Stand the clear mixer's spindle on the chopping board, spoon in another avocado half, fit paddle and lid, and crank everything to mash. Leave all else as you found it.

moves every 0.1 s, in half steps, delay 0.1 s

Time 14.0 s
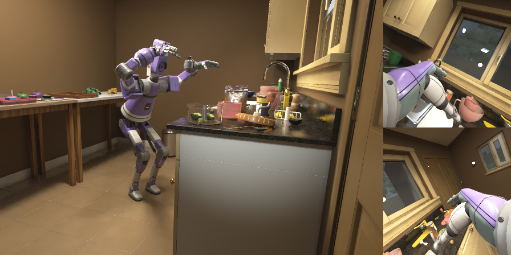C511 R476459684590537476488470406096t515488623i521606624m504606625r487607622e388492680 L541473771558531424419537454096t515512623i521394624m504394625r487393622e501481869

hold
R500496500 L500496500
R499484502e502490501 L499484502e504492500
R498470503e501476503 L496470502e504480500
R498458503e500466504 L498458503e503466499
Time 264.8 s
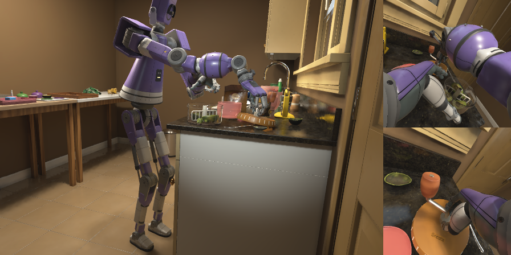C511 R572531520506599509553504416022t516531622i524568625m506567624r490541562e485478562 L515510558466553422408500540096t515512623i524394624m506393625r490460566e508520673

Rr500501497
hold
hold
Rm500489496r500501498
hold
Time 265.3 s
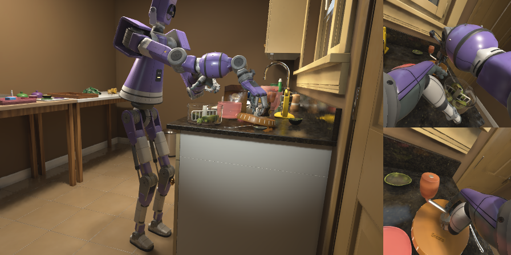C511 R572531520506599509553505416022t515531623i524568625m506567624r490542557e485478562 L515510558466553422408500540096t515512623i524394624m506393625r490460566e508520673

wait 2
R500486500
R500472500
R497454501t503526490i498484495m499488496r500501499
R492444502t503524491i498485496m499489496
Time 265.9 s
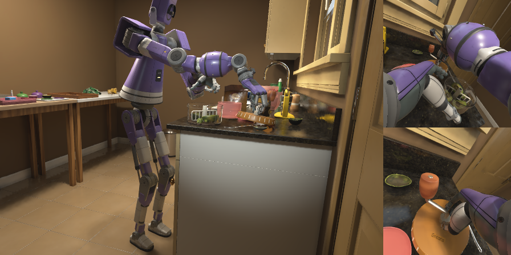C511 R572529520506599509553505416022t515531623i524568625m506567624r490542557e484478561 L515511558466553422408500540096t515512623i524394624m506393625r490460566e508520673

R486434504t504528489i498483495m500487495
R481426505t504531486i498481494m500485494
R475426504501500498500t505535484i497479493m500483493
R465432500i497479492
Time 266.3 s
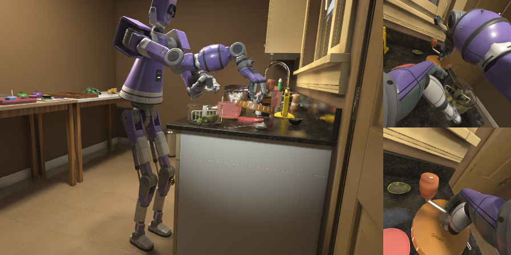C511 R570516521506599509553504416021t515531623i524567625m506567624r490543556e481480558 L515510558466553422408500540096t515512623i524394624m506393625r490460566e508520673

R446454494502500497500t505537482i496476492m499480492e457526463
R425474489501500494500
R413494486503500495500
R409498486504500493500
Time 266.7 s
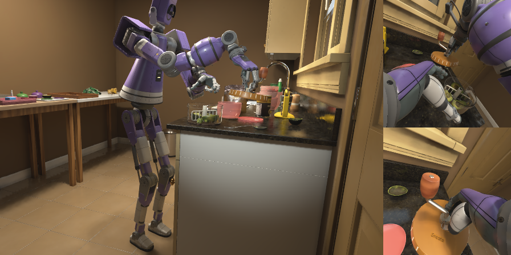C511 R559506520509599509553503415021t515531623i523567626m505566625r490543556e473485551 L515511558466553422408500540096t515512623i524394624m506393625r490460566e508520673

R412500492504502493500
R413502498504502493500
R418504505503500495500
R420504511503500495500
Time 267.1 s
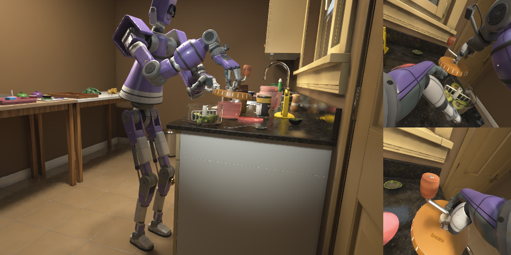C511 R543505519514598511553502415021t515530623i523567626m505565625r490543556e457496545 L515510558466553422408500540096t515512623i524394624m506393625r490460566e508520673

R421504516503502495500
R423504517503502495500
R429504519503500495500
R434508517503500495500e433520500
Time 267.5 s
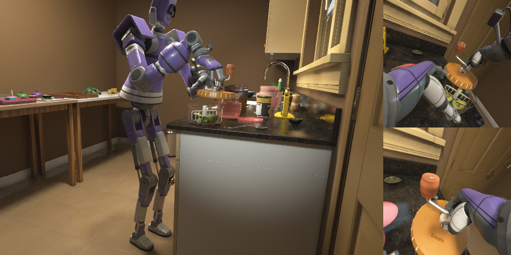C511 R525506522519597512552500415021t515530623i523567626m505565625r490543556e442503545 L515510558466553422408500540096t515512623i524394624m506393625r490460566e508520673

R456514512
R478520506503500499500
R495514501
hold
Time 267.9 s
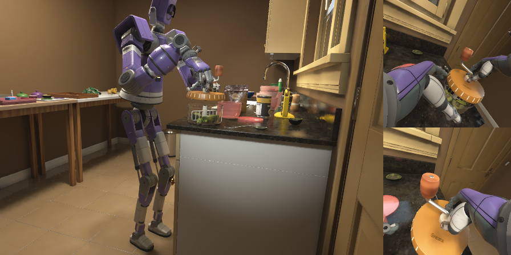C511 R515508525522597513552500415021t515530623i523567626m505565625r490543556e431507545 L515510558466553422408500540096t515512623i524394624m506393625r490460566e508520673

hold
hold
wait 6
R500508500498500499500
R500516500497498498500
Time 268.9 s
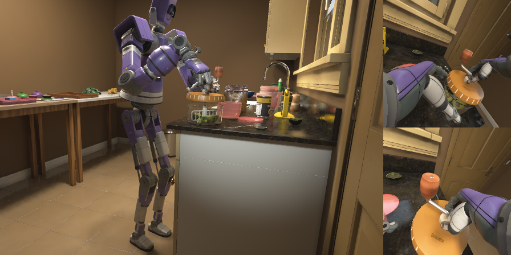C511 R515509525522597514552500415021t515530623i523567626m505565625r490543556e431507545 L515510558466553422408500540096t515512623i524394624m506393625r490460566e508520673

R499520502497498498500
R497516501
R500516500
R500516500
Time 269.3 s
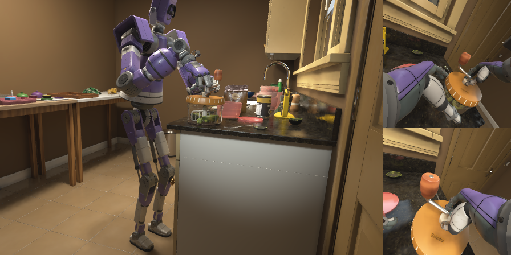C511 R515513525523597512553498415021t515530623i523567626m505565625r490543556e429509547 L515510558466553422408500540096t515512623i524394624m506393625r490460566e508520673

R500514500
R500514500
hold
hold
